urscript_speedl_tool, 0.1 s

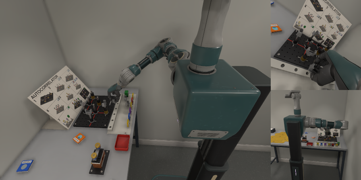R -170 587 732, 0 100 0, -95 0 31, 17, tips 15 30 124, 23 63 125, 6 62 125, -10 40 59, -21 40 53. Base. Camera 698, -3 57 82, 100 5 0

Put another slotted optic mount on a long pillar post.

speedl(in_tool([0.086, 0.182, -0.144, 0.01, 0.01, 0.59]), a=5)
rq_move(248)
set_thumb([0.000, 0.000, 0.000])
set_index([0.000, 0.000, 0.000])
set_middle([0.000, 0.000, 0.000])
set_ring([0.000, 0.000, 0.000])
set_little([-0.003, 0.013, -0.020])
set_base([0.000, 0.000, 0.00])
